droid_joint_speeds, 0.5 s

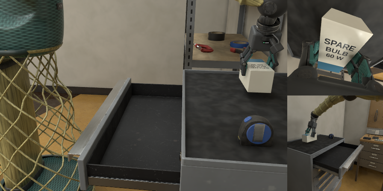R joints 103 7 -19 37 40 -75 64, 1019 -351 1051, 1 37 -93, -100 0 -1, 71. Torso joints 790. Camera 768 -1290 1308, -13 92 -37, 99 13 0

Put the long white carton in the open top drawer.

[0.51, -0.15, 0.03, 1.09, 0.07, 0.45, -0.35, 0.38, 0.002]
